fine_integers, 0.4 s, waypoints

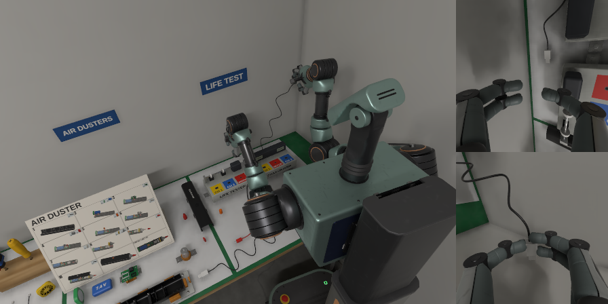R 646 -166 1175, 82 -3 -57, 57 8 82, 7, tips 0 -15 130, 12 4 131, -12 13 130. L 620 178 932, 45 6 -89, -89 -2 -45, 27, tips 0 23 130, 12 -21 131, -12 -21 131. Base. Camera -309 385 1731, 74 -15 -65, -29 -95 -12
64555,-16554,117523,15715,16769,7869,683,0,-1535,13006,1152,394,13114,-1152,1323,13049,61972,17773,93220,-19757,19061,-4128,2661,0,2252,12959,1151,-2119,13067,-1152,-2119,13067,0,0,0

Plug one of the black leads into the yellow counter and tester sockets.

64570,-16559,117476,15715,16768,7871,0,0,-407,12377,1152,-601,12514,-1152,373,12577,61967,17768,93226,-19756,19060,-4128,2603,0,2177,12948,1152,-2131,13105,-1151,-2131,13106,2,0,-1
